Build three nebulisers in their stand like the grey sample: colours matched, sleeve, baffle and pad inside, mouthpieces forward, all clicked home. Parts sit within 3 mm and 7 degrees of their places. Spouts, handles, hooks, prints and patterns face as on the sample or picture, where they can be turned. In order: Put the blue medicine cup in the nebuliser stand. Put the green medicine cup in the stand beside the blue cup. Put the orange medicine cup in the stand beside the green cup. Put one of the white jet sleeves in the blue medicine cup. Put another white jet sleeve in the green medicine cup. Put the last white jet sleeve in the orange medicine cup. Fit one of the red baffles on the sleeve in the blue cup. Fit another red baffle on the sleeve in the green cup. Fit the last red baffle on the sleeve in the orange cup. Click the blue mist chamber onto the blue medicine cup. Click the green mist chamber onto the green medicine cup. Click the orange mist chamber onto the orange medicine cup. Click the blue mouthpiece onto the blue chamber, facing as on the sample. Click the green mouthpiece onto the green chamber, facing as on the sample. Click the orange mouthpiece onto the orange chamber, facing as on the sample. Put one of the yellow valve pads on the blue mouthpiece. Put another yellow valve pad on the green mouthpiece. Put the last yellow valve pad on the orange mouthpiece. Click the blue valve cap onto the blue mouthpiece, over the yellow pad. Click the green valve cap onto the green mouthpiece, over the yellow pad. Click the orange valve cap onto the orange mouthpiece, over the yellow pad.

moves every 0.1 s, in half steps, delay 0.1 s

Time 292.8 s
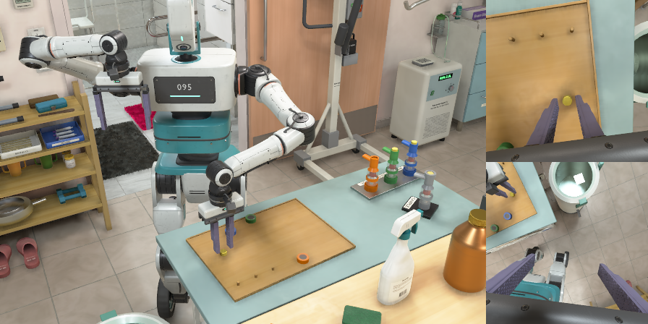C530 R410672609500600500400500504128e341619636 L483753559500600500414500449035e544672601

L500516500
hold
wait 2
L500500500500500500482
hold
hold
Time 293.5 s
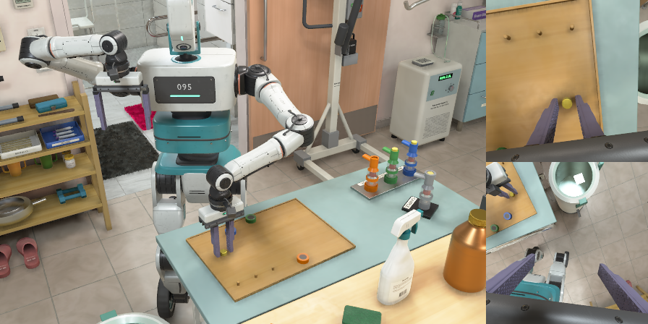C530 R410672609500600500400500504128e341619636 L483756559500600500414500449035e543673601

hold
hold
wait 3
L501482502
L505460504
L525442517
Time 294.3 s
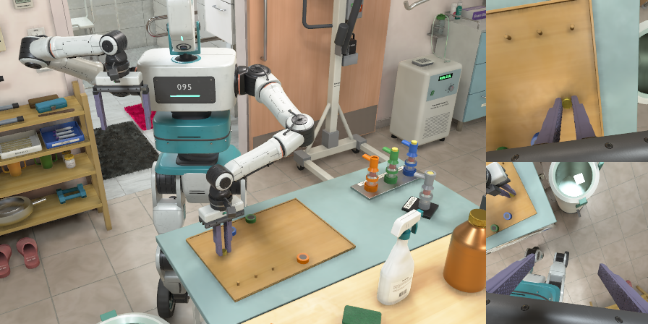C530 R410672609500600500400500504128e341619636 L483755559500600500414500449020e544673601

L549436533
L570446543
L584464554503500501500
L587476559
L587480559
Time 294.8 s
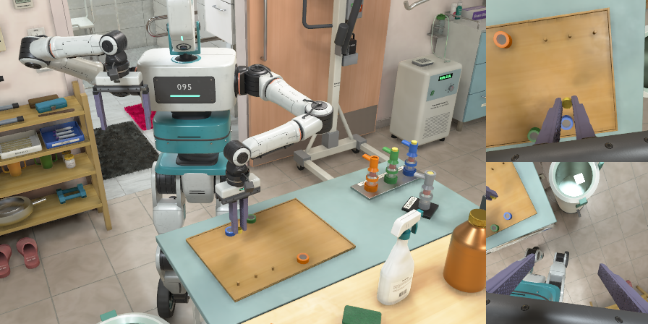C530 R410672609500600500400500504128e341619636 L498740568500600499414499449020e561666610

L588482558
L588482558
L587482556
L587482556
L588480558
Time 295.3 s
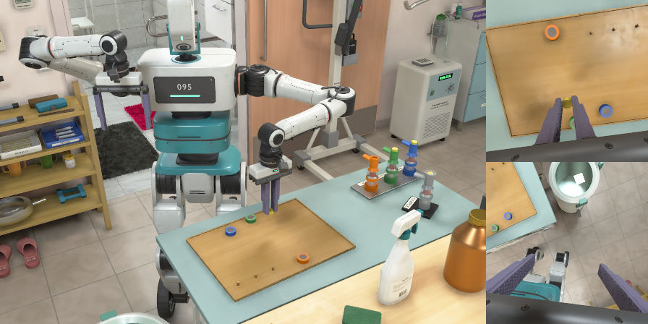C530 R410672609500600500400500504128e341619636 L522735584499600499414499449020e581662633

L588480558
L588480558
L587482556
L587482556
L587482559e505496601
